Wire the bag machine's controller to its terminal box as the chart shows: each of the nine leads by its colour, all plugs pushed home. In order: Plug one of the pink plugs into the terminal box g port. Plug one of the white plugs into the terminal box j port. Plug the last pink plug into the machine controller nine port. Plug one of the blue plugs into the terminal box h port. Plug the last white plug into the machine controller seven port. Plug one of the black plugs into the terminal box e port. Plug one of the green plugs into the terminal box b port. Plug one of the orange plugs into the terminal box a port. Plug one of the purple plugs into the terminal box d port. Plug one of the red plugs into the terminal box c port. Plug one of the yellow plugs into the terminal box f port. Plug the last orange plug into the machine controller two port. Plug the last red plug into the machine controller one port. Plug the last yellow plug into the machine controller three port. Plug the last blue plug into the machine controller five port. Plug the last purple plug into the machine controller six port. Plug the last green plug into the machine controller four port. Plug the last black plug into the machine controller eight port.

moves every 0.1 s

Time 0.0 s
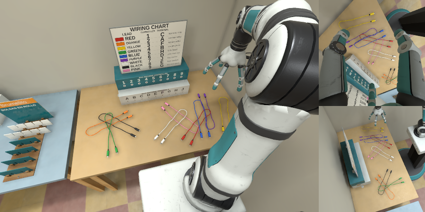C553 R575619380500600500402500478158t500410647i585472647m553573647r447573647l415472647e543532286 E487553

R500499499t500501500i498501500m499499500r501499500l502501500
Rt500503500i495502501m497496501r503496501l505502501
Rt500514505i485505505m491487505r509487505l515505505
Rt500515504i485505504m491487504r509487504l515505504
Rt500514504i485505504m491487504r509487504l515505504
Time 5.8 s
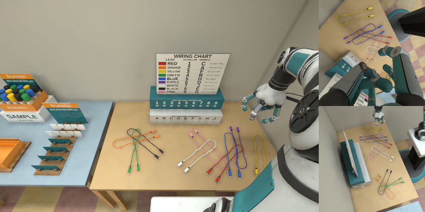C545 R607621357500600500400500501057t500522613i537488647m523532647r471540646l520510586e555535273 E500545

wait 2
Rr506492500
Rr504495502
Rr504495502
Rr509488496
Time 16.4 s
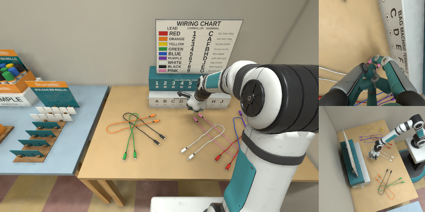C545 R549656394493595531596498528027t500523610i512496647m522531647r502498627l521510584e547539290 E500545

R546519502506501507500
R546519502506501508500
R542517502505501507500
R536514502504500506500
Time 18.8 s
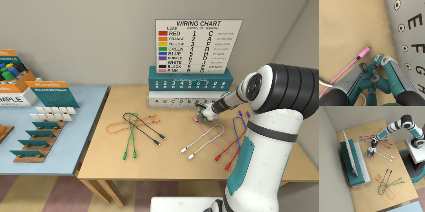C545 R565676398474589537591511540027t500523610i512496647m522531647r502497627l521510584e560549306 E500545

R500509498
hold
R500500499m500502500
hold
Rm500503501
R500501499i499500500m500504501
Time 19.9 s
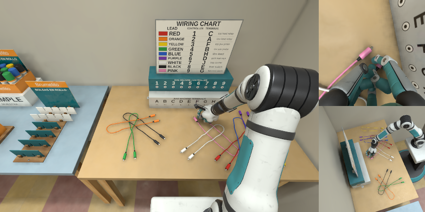C545 R565679398473589537591511540028t500523610i512496647m523531646r502497627l521510584e561550307 E500545

R500502499
R501500499i500501500
R502499500
R503499500m500501500
R502499499m500503500
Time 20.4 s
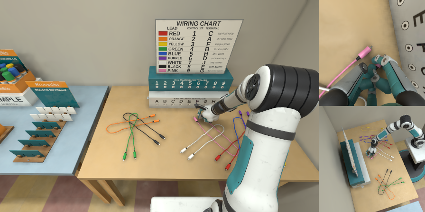C545 R565679398473589537591511540027t500523611i512497647m523530647r502497627l521510584e561550307 E500545

Rm500504500r506492489
Rm499504500
Rm494494500r506492489
Rm496495502
hold
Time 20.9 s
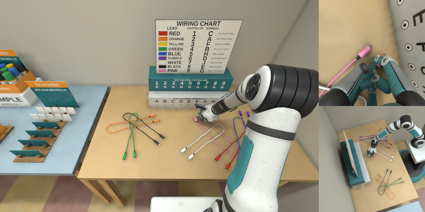C545 R565678398474589537591511539027t500523610i512497647m521530647r502497627l521510584e561549307 E500545

Ri500499500
hold
R499501499
hold
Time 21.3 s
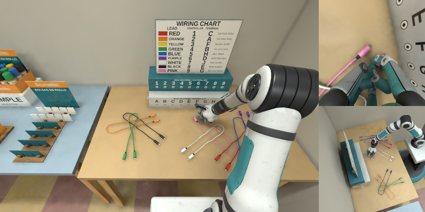C545 R566678398474589537591510539026t500523611i512496647m521529649r502497627l521510584e561549307 E500545

hold
hold
hold
R499500499
R499499499
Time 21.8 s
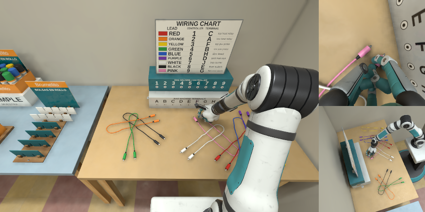C545 R565678398474589537591510539026t500523610i512496647m521529649r502497627l521510584e561549307 E500545

hold
hold
hold
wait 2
R500499499
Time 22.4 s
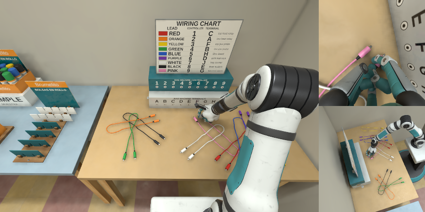C545 R565678398474589537591511539025t500523609i512496647m520528649r502497627l521510584e561549307 E500545

R500497499
R500495499m498499500
R501493499
R501490499
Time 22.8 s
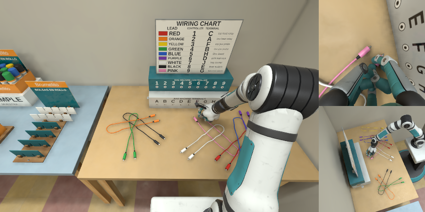C545 R565676398473589537591511539024t500523610i512496647m518527649r503497627l521510584e560549306 E500545

R500488499
R500488499
R501489499
R501493499
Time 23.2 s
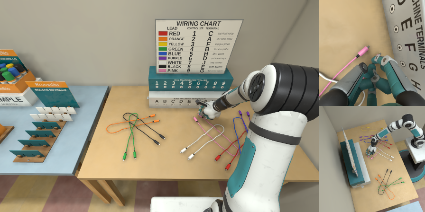C545 R565671398474589537591511539024t500523610i512496647m518527649r503497627l521509583e560547303 E500545

hold
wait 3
R500499499m503502498
Rm503503498
hold
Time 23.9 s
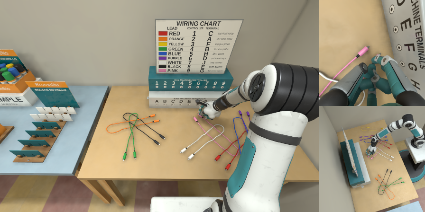C545 R565671398473589537591511539026t500523611i512496647m520529647r503497627l521509583e560547303 E500545

hold
hold
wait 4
R501508499
R501516499
